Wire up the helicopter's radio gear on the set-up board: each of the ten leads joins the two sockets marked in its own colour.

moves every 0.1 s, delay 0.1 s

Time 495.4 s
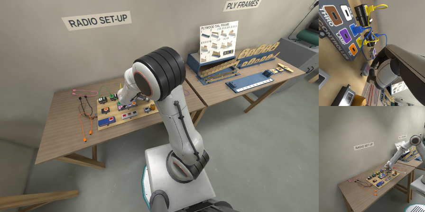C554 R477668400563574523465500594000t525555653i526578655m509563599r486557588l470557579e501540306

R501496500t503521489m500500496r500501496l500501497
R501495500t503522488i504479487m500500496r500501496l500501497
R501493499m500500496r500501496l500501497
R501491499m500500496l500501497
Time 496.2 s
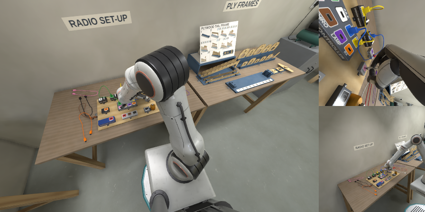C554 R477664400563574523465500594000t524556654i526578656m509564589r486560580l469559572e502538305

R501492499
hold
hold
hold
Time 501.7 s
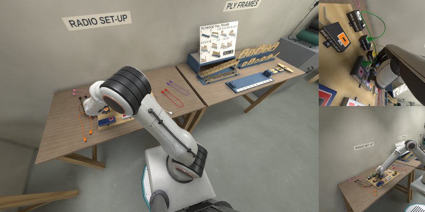C554 R432666387556577529467489594000t523556653i526578656m509564589r486562580l469559572e480549302

R503505499499499500500
R503506499499495500500
R503506499500499500500
R502505499500505499500
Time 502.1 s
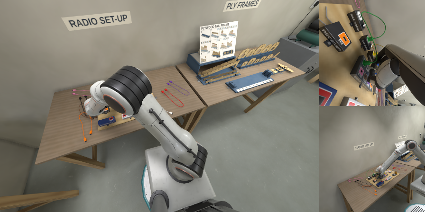C554 R432667387555578530465489593000t523556653i526578656m509564589r486562580l469559572e481549302

R502506499499502499500
R502506499499497500500
R503505498
R503505498500500499500
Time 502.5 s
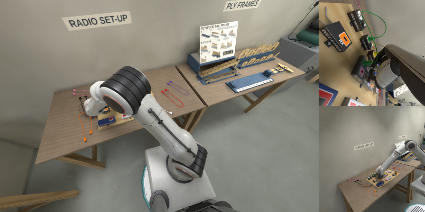C554 R432667387555578530466489593000t523556653i526578656m509564589r486562580l469559572e480549302

R502505499500501499500
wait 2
R503506499
R503507498
Rt507521489
hold
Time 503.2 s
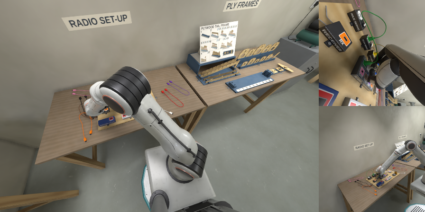C554 R432667387556578530466489593000t523556653i526578656m509564589r486562580l469559572e480550302

hold
hold
R502504499
R502501499
R502500499
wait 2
R502500499t507518491i504482489
R501499499t506513494i503486492r499500499l500501499
Rt505510496i502490495
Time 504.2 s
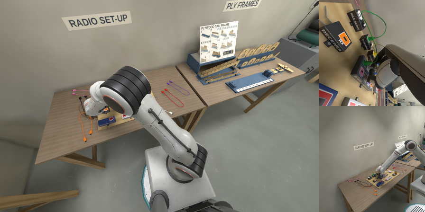C554 R432667387556577529466489594000t524555654i526578656m509564589r486561579l469560572e480549302

R501499499t505508497i502492496
R501498499t504506498i501493497l501500500
R501497499t503505498i500494497
R501497499
Rt502505498i501495497
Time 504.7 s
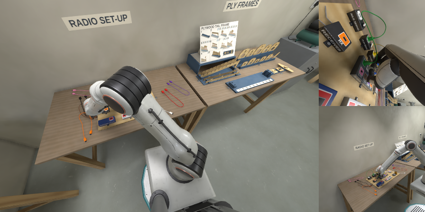C554 R432667386556577529466490594000t525554655i526578657m509564589r485561579l469560571e481549302

Rt502504498l500499501
Ri501496498
Rt501503498i500497498
Rt500501499i500499499l501501500
R501499499t499500500i500501500
R500499498t500499500i500501500
R499498498t500498500i500502500
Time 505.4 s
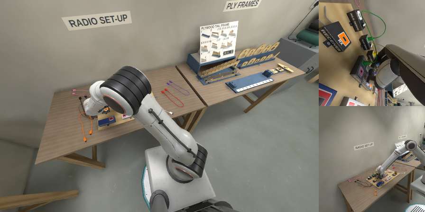C554 R432667386556577529466489594000t525553655i526580657m509564589r485561579l468560572e481549302

R495495496t501497500i500502500
R490492493t500495500i499506500m500499503r500499502l500499501
R485486491t500495500i499506500m500499508l500499504
R484480491t499496500m500499508r501497508l501498506
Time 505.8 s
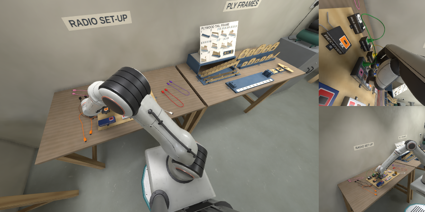C554 R429665385556577529466489594002t525550655i526583657m509564589r485561579l468560572e480549301

R490473494m499500509r500498505l502497508
R498468498m499499508r500498509l501498504
R501465500m500500503r500499507l500500502
R502467500m500500503r500499506l501500502
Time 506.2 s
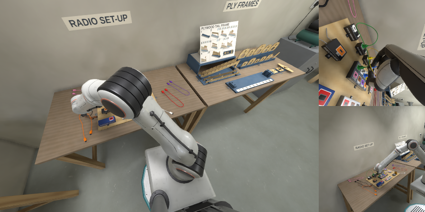C554 R425652383556577529466489593008t524546655i525588657m509562602r486557589l469557580e484545297

R501480499m500500503l501500502
Rl501500502
Rm500500502r500500501l500500502
hold
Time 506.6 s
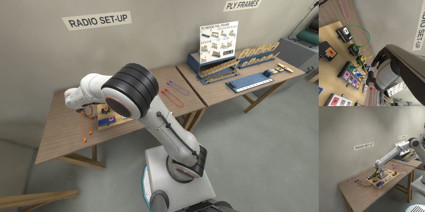C554 R425645382556578529466489594008t524546655i525588657m509562604r486557593l469557582e486544296

Rl500499501 B499500500
Rl501499501 B491499500
B480498500
B473497500
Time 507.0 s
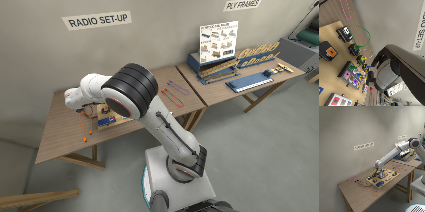C554 R425646382556577529466490594008t524546655i525588657m509562605r486557594l469556584e486544296

B477497501
hold
hold
hold
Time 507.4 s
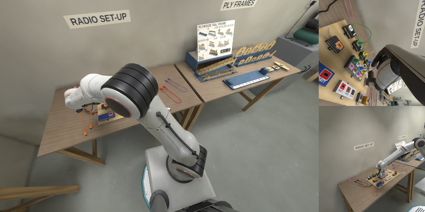C554 R424645383556577530466489593008t524546655i525588657m509562605r486557594l470556584e485544297

hold
hold
hold
hold
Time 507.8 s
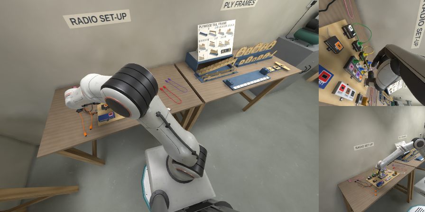C554 R425645382556577529466489594008t524546655i525588657m509562605r486557594l470556584e485544296

R504487499502499502500
R507476498505498503500
R511474497509494502500
R514480496512490501500
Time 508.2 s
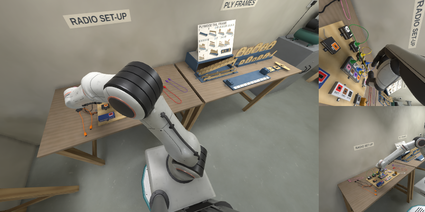C554 R426640382554578533465485593008t524546655i525588657m509562605r486557594l470556584e489541294

R516485495513488501500
R516488495512487501500
R517490496511486502500
R519492497510486502500
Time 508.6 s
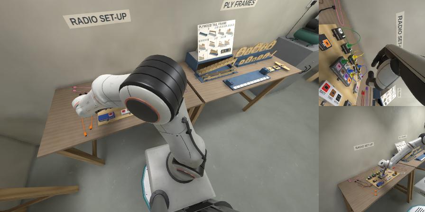C554 R431633382545570555450468581008t524546655i525588657m509562605r486557594l470556584e501535288

R521493497509487503500
R521494497507487503500
R521494498506488503500
R521495500505489505500
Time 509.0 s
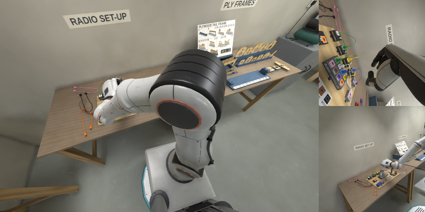C554 R439629382526562574435455561008t524546655i525588657m509562605r486557594l470556584e517529282

R519494511499493512500
R518493522492497519500
R516493525489497518500
R514495520489496513500
